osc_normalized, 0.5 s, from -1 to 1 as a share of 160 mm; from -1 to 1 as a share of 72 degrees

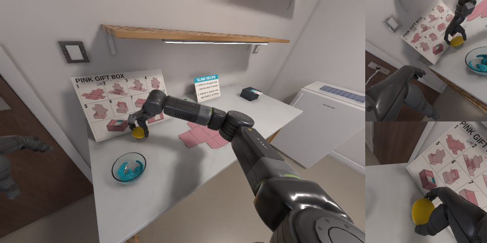R 617 -113 853, 0 0 -100, 88 47 0, 72, tips 15 3 125, 24 90 125, 6 91 125, -10 42 56, -22 41 51. L 478 182 963, 8 -3 -100, -94 34 -8, 96, tips 15 12 123, 21 -106 124, 4 -106 125, -13 -107 122, -28 -104 102. Base. Head -31 31. Camera 151 -45 1281, 65 -44 -62, -50 -86 8

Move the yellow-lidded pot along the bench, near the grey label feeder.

[-0.075, -0.083, 0.423, -0.001, -0.001, -0.014, -0.19, 0.000, 0.000, 0.000, 0.000, 0.000, 0.000, 0.000, 0.000, 0.000, 0.000, 0.000, 0.000, 0.000, 0.000, 0.000, 0.000, 0.000, 0.000, 0.000, 0.000, 0.000, -1.00, 0.000, 0.000, 0.000, 0.000, 0.000, 0.000, 0.000, 0.000, 0.000, 0.000, 0.000, 0.000, 0.000, 0.000, 0.000, 0.000, 0.000, 0.000, 0.000, 0.000]
